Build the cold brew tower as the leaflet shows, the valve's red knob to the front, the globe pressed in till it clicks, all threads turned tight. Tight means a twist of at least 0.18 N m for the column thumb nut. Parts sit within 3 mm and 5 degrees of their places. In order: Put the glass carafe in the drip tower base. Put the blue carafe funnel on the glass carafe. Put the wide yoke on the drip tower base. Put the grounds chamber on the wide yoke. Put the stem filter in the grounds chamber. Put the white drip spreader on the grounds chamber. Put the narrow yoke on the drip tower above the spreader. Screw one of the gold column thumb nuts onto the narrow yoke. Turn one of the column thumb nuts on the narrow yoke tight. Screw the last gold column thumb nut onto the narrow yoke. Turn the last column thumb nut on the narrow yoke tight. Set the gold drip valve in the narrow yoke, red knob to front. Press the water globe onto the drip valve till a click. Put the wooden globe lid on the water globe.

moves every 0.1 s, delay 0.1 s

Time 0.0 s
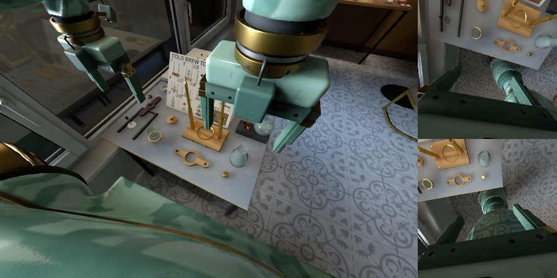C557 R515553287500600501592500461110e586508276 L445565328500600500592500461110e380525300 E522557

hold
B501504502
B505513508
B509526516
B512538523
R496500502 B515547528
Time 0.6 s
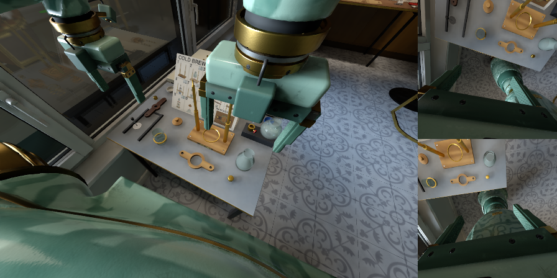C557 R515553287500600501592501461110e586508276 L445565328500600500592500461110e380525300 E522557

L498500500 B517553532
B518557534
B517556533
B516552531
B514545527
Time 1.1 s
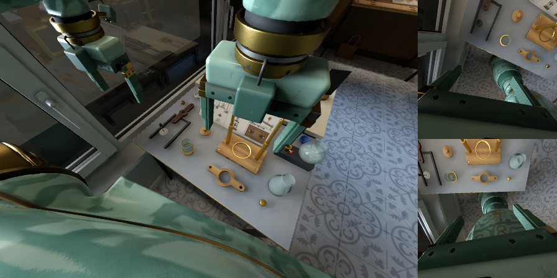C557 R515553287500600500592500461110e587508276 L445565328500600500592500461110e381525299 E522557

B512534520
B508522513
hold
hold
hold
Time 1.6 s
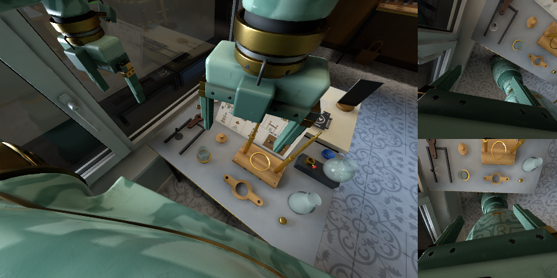C557 R515553287500600501592500461110e586508276 L445565328500600500592500461110e381525300 E522557

hold
hold
hold
hold
hold
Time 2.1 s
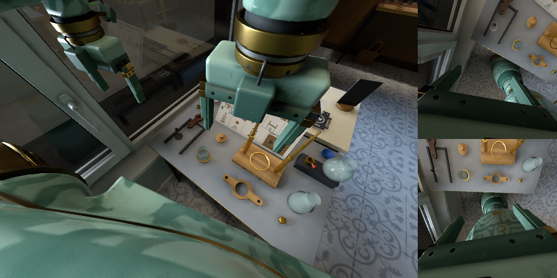C557 R515553287500600501592500461110e586508276 L445565328500600500592500461110e380525300 E522557

hold
R500501500
R505509500501503499500
R511517501502507499489
R515524503503509499500
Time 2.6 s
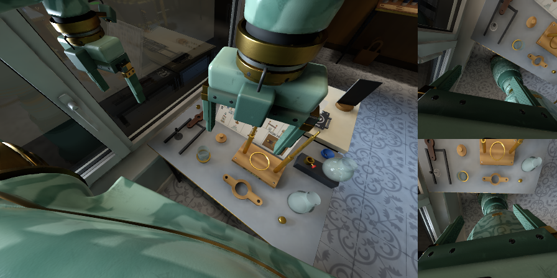C557 R517557288501600502590500457099e588510276 L445565328500600500592500461110e380525300 E522557

R518528503504510498493
R521533503505512497500
R524536503505514497494
R527540503505515496500
R530542503506516495495
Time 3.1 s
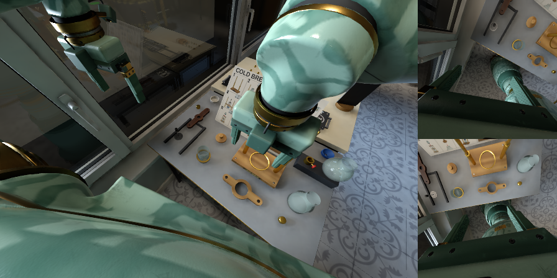C557 R529575290507599509578500437086e597519275 L445565328500600500592500461110e380525300 E522557

R531543502506517494500e516522496
R532543501506517494496e513523496
R532542501505517493500e512520496
R532542501505516493496e510520496
R533541501504516492500e507520497
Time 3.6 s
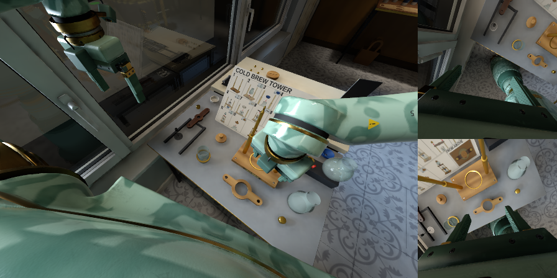C557 R546599291522596515554500416073e604531272 L445565328500600500592500461110e380525300 E522557

R534540499504517492500
R537538497504517492500
R540536495503516492500
R543531491503515492500
R544524487502513493500
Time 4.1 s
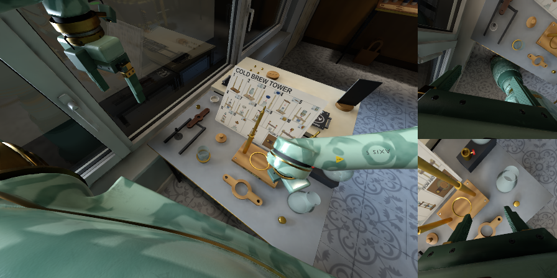C557 R567619289540591511526500403073e610541268 L445565328500600500592500461110e380525300 E522557

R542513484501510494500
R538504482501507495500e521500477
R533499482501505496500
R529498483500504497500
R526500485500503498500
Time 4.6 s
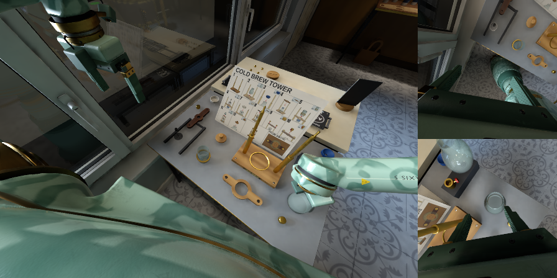C557 R587622280548588506513500401073e621540256 L445565328500600500592500461110e380525300 E522557

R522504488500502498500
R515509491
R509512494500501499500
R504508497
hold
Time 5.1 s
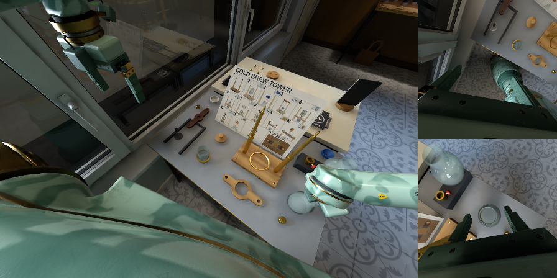C557 R594627276550587505511500401073e624542250 L445565328500600500592500461110e380525300 E522557

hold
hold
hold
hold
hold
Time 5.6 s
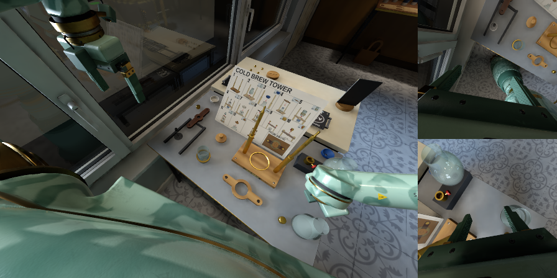C557 R594627276550587505511500401073e624542250 L445565328500600500592500461110e380525300 E522557

R503500499500505500500
R506500498500509500500
R506499496500513500500
R505497493500517500500
R502495490500519500500
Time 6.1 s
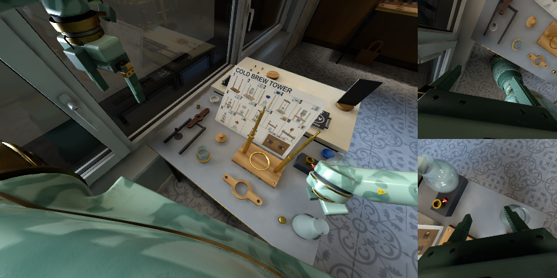C557 R596626275550587496492500400073e625542249 L445565328500600500592500461110e380525300 E522557

R497494488500519500500
R493493485500518500500
R491492482500518499500
R492492478500518499500
R493493475500517500500
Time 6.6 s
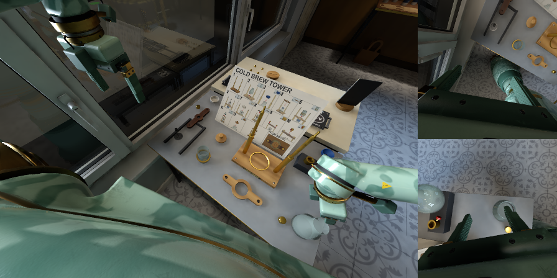C557 R593622266545587480459500409073e626544247 L445565328500600500592500461110e380525300 E522557

R494499475500514500500
R495505478500510499500
R497511484499506499500
R499513492
R500509497
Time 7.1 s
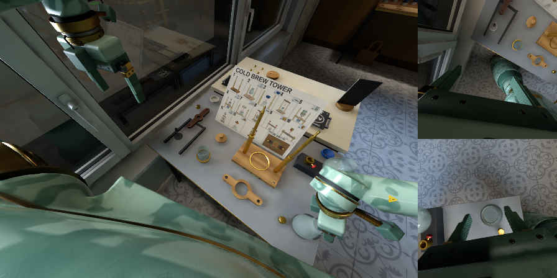C557 R591626256542586472444500417073e627548243 L445565328500600500592500461110e380525300 E522557

R500503499
hold
hold
R500506500
R501513500501501501500
R501515499
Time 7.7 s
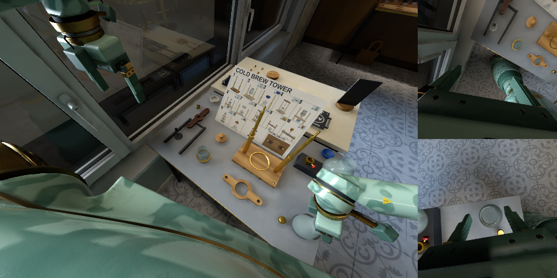C557 R591629256542586472444500417073e627551243 L445565328500600500592500461110e380525300 E522557

R500514499
R500512500
R500510500
R500506500
hold
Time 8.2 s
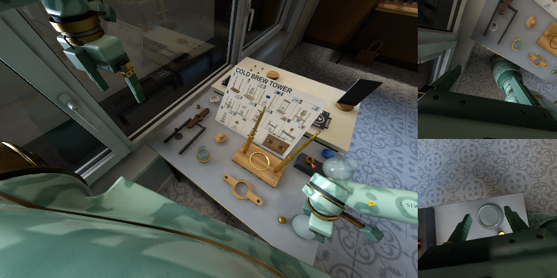C557 R591635256541587472443500417073e626554243 L445565328500600500592500461110e380525300 E522557

R500500499
R500500499500500500460
R500500499500500500460
R500500500500500500460
R500500500500500500490
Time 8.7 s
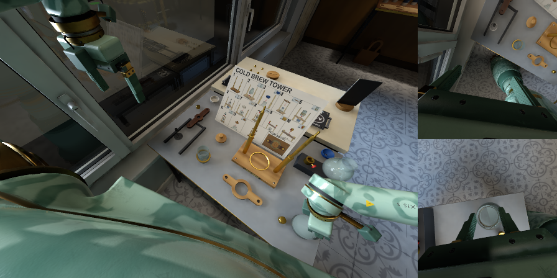C557 R591636256541587472443500418047e626554243 L445565328500600500592500461110e380525300 E522557

R500500500500499500490
R500500500500499500490
R500500500500500500500
hold
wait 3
R499489501
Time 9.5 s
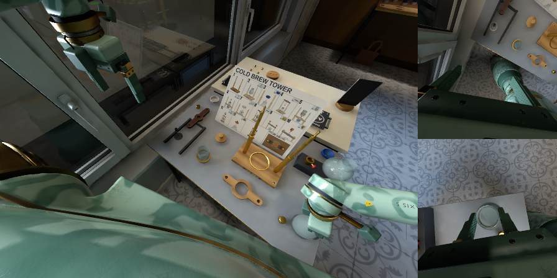C557 R591636256541587472444500417047e626554243 L445565328500600500592500461110e380525300 E522557

R498479505500498500500
R494476514500495500500e497488509
R490479522500491500500
R484484528500487500500
R480488532500483499500
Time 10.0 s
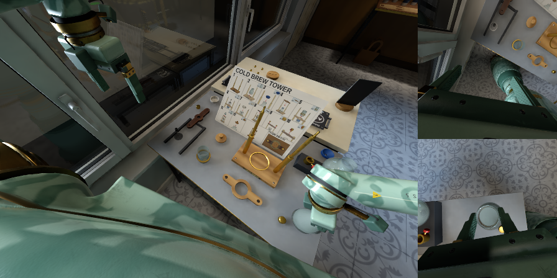C557 R588626263544587477452500412047e623549251 L445565328500600500592500461110e380525300 E522557

R477490532500482499500
R476491530501481500500
R475493527501481501500
R475493526500481501500
R475493526500481500500
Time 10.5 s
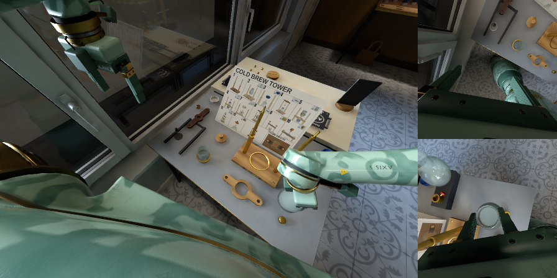C557 R575622279549587493485501401047e611544267 L445565328500600500592500461110e380525300 E522557

R475493526501480500500
R477494525501480500500
R479495526500481500500e481495514
R482496526500481500500
R485497527500481500500
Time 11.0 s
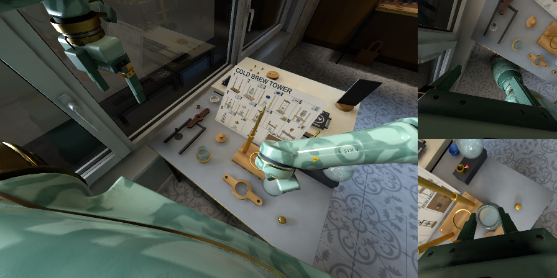C557 R563619294549586511521500402047e600540276 L445565328500600500592500461110e380525300 E522557

R488497527500481501500
R491498527501481501500
R497500528501481500500
R501502529500480500500
R505504529500481500500
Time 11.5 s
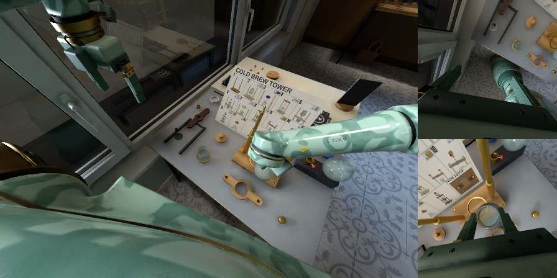C557 R559618309542586528554500416047e598537277 L445565328500600500592500461110e380525300 E522557

R507506528500481500500
R507510525501483500500
R506512521501486501500e509512494
R504514514500490501500
R502515508500494500500
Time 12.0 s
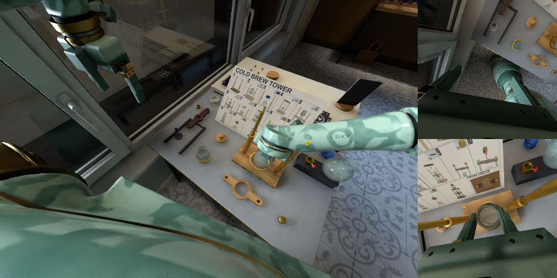C557 R562623322532586539577501436047e602541275 L445565328500600500592500461110e380525300 E522557

R501509503
hold
hold
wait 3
R500500499
R499502498
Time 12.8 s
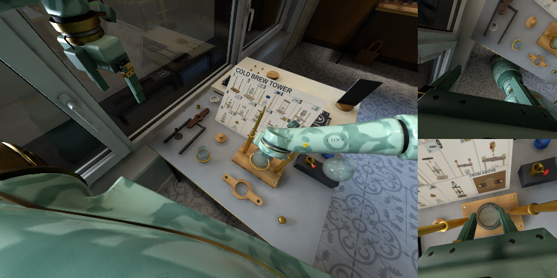C557 R562627324530586540579501439047e602542275 L445565328500600500592500461110e380525300 E522557

R498504498
R499505499
R499505499
R499504499
R500504499
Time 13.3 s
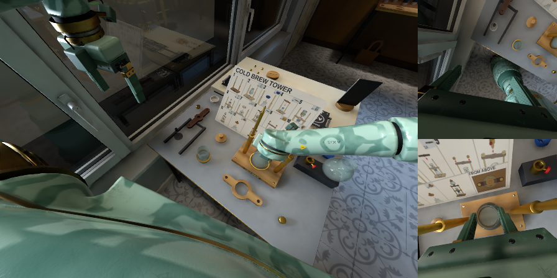C557 R562629323531586540579501439047e601544275 L445565328500600500592500461110e380525300 E522557

R500505500
R500504500
R500499500
hold
R500499500
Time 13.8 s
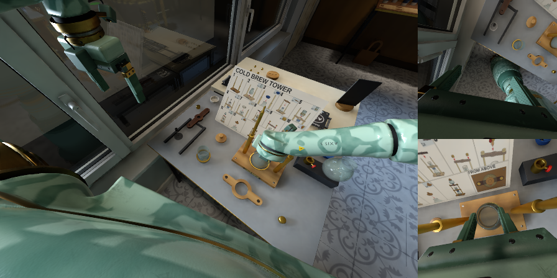C557 R562630323531586541579501439047e601545275 L445565328500600500592500461110e380525300 E522557

hold
hold
hold
R500500500500500500515
hold
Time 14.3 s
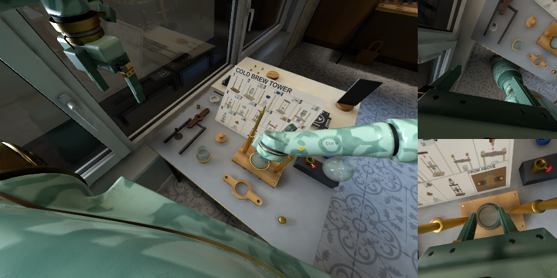C557 R562630323531586540579501439055e601545275 L445565328500600500592500461110e380525300 E522557

hold
hold
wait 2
R500489499
R500478499
R499471495500502500500
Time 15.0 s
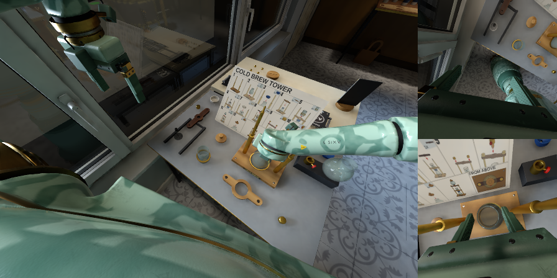C557 R562626323530586541579501439062e601541275 L445565328500600500592500461110e380525300 E522557

R500469489499504501500
R500467481497507502500
R499465474496509503500
R499462468495512504500
R499461464495514504500
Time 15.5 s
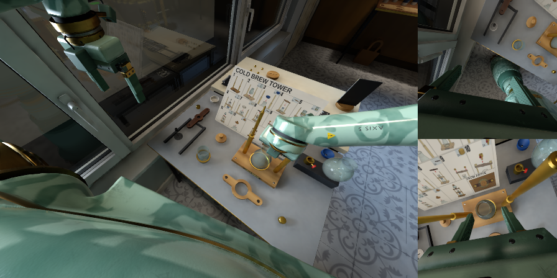C557 R561608312531589532570501429062e606529271 L445565328500600500592500461110e380525300 E522557

R503461461495515505500
R508461461495515505500
R518464464495516506500e527486469
R528467468494516507500
R537472472495515507500
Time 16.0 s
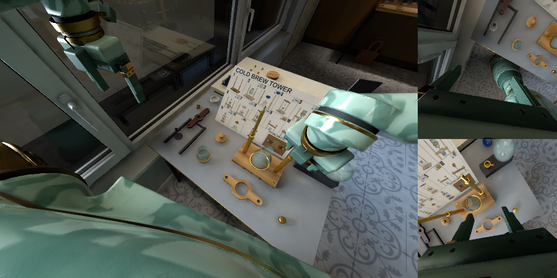C557 R568588293527595516548501412062e618519255 L445565328500600500592500461110e380525300 E522557

R542476477496514506500
R546481482496513506500
R549485486496513506500
R552488488497512506500
R552489490498511505500
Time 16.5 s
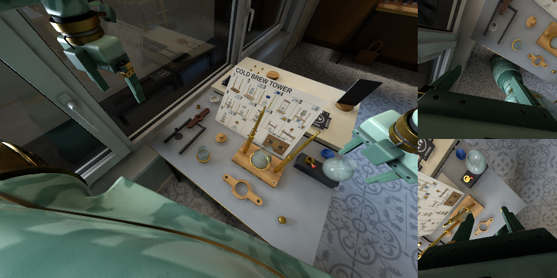C557 R593578284518598506527501404062e631520226 L445565328500600500592500461110e380525300 E522557

R552491490498511505500
R552493491498510505500
R550496493499509505500
R546498494499509505500
R540502494499507504500
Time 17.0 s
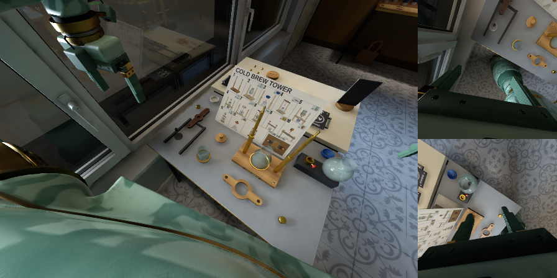C557 R619575280507600501510501400062e633526209 L445565328500600500592500461110e380525300 E522557

R535506495499506503500
R530511497499505503500
R524513498499503503500
R519512499500502502500
R515510499500502502500
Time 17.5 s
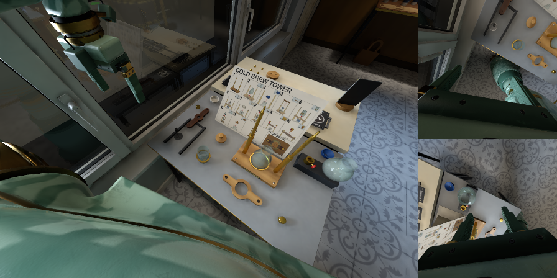C557 R633580278501600500502500400062e634529206 L445565328500600500592500461110e380525300 E522557

R509506499500501501500
hold
hold
hold
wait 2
R500504500e501506500 L500504500e500508502
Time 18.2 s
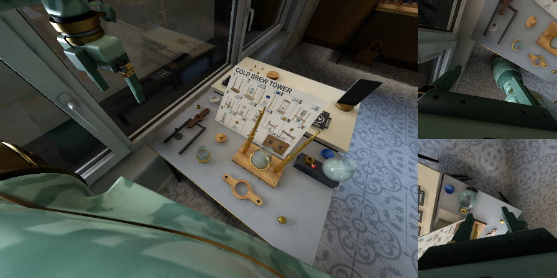C557 R636582278500600500502500400062e634530206 L445565328500600500592500461110e380525300 E522557

R500511500e502517501 L500511500e501519505
R500519500e503528501 L500519501e501529507
R500524501e503531502 L501524501499500500500e501532507
R500527501e503532502 L501527501e501533506
R500525500e503531502 L500525500e500532505
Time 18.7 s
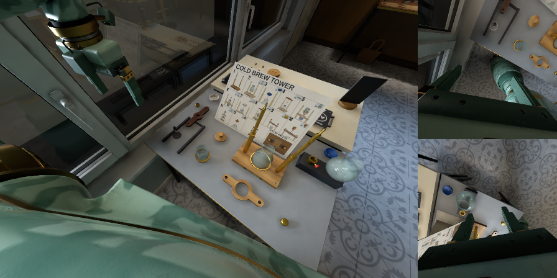C557 R635583275500600500502500400062e634535203 L444566326500600499592500461110e379531300 E522557

R500523499e503530501 L500523499e500531505
R499522499e503529501 L500522500e501530505
R500523500e503529502 L500524500e501530505
R500523500e503529502 L500523500e500528504
R500522499e502528501 L499522499e500525502
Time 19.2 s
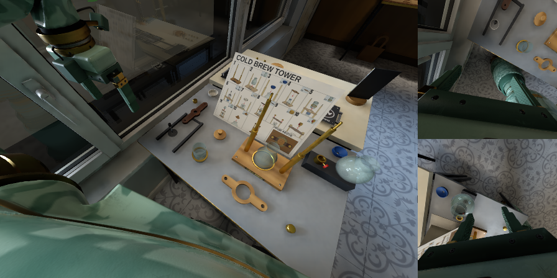C557 R632583270500600500502500400062e633538198 L442567320500600499592500461110e377535297 E522557

R500519499e502526501 L499520498e499521501
R499513499e502522501 L499514498e500517501
R499506498e502518501 L500507499501500500500e501514503
Le501508502
Le501502501
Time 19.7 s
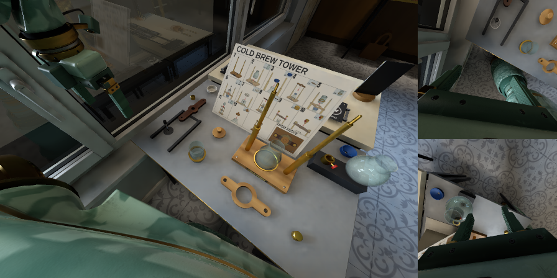C557 R630581265500600500501500400062e632540194 L440565316500600500592500461110e376534293 E522557

R500499500 Le500499500
Le500499500
hold
hold
R501500501
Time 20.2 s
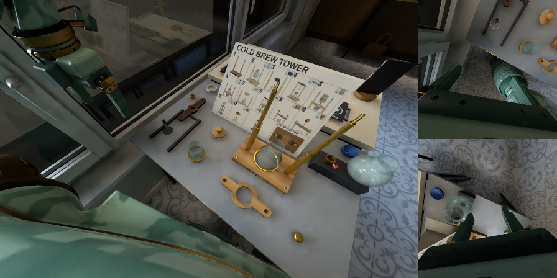C557 R630581265500600500501500400062e632539194 L440565316500600500592500461110e376534293 E522557

R503502508500499500500
R506504517500499500503
R508506524500498500500
R510507528500498501500
R512507532500497501500
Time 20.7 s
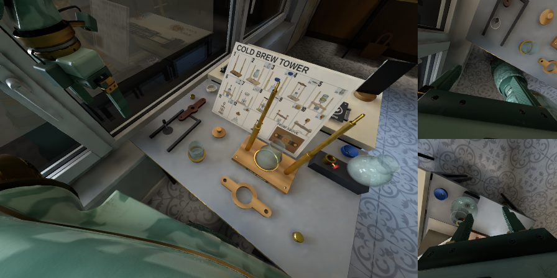C557 R633583274499600499504499400065e633541204 L440565316500600500592500461110e376534293 E522557

R513508536501497500505
R514511541501496500500
R514514544500495501505
R513517542500492500500
R510521538501490500503
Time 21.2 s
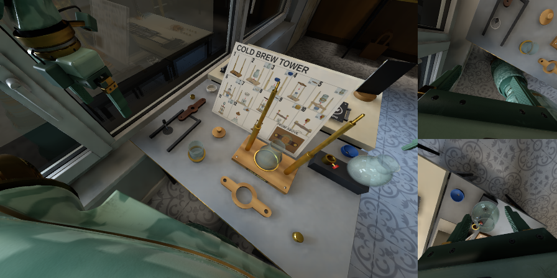C557 R641589295497600499511499401075e631543226 L440565316500600500592500461110e376534293 E522557

R506526532501488500500
R503530526501486499500
R502531524501486498500
R501531523501488498500
R501529522501491498500
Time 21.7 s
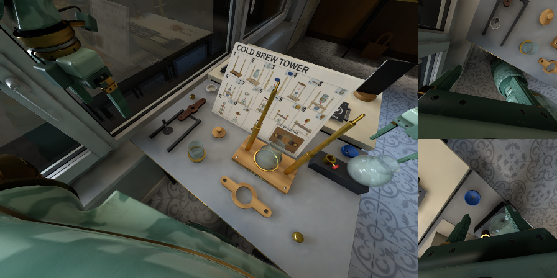C557 R643604310498600498534499406078e625549242 L440565316500600500592500461110e376534293 E522557

R501527519501493498500
R501524514502495499500
R500522509501497499500
R500519505501498499500
R500516503
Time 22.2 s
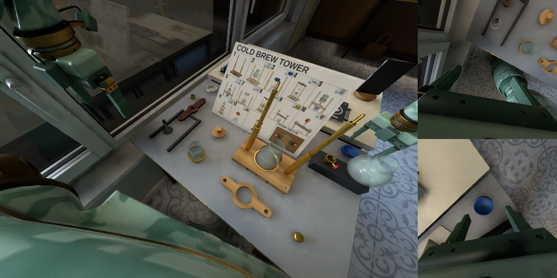C557 R643617319499600499543500410078e619555251 L440565316500600500592500461110e376534293 E522557

R500509501
R500503500
hold
hold
R500507502
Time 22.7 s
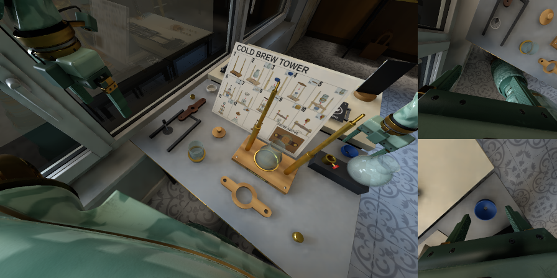C557 R644621319500600500544500410078e618556252 L440565316500600500592500461110e376534293 E522557

R499514503
R499516503
R500513501
R499507500
R500502499
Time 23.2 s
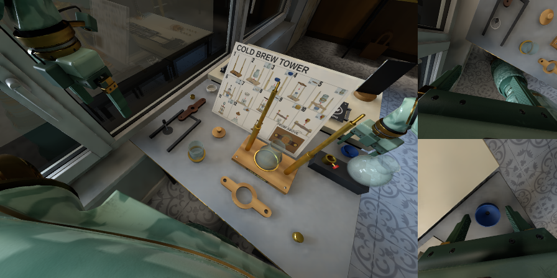C557 R643628320500600500544500410078e615559255 L440565316500600500592500461110e376534293 E522557

hold
R500500500501500500460
R500500500501500500460
R500499499500500500460
R500499499500500500490
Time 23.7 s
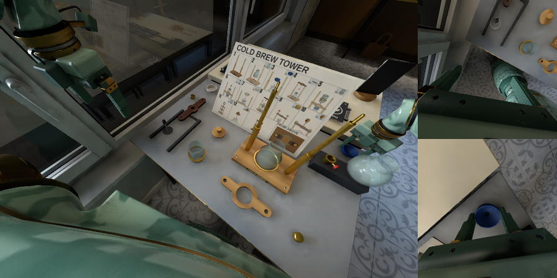C557 R643628320500600500544501410053e615559254 L440565316500600500592500461110e376534293 E522557

R500499500500500500490
R500499500500500500490
hold
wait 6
R499499499
hold
